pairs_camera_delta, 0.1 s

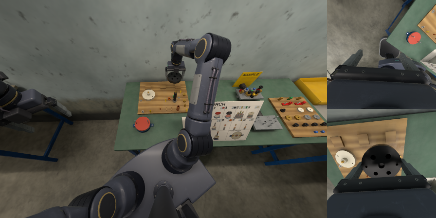R 83 -241 819, 0 51 86, 100 -4 2, 108. L -408 43 390, 0 52 86, 85 -45 27, 110. Base. Head -32 59. Camera 765, 0 -51 -86

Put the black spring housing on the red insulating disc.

R: position x=-39 y=+47 z=-24 rotation rx=-0.3 ry=+0.0 rz=+0.0 grip=-10 | L: position x=+0 y=+0 z=+0 rotation rx=+0.1 ry=+0.0 rz=+0.0 | base forward=+0 left=+0 turn_left=+0.0 | head pan=+0.1 tilt=+0.0
